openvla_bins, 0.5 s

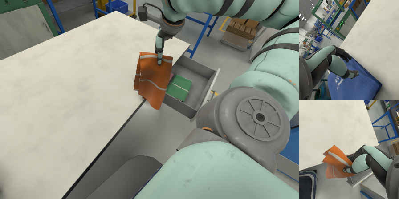R 28 -136 429, -14 82 55, -3 -56 83, 4, tips 7 25 105, 14 41 105, 3 43 106. L -446 126 218, -12 55 83, 67 66 -34, 40, tips 13 -13 104, 18 -65 105, 3 -66 105. Base. Head -43 49. Camera 1307, 12 -55 -83

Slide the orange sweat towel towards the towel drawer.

171 141 145 115 147 168 0 128 128 128 128 128 128 128 128 128 128 128 128 128 128 128 126 128 128 128 128 128 128 128 128 128 128 128 128 128 128
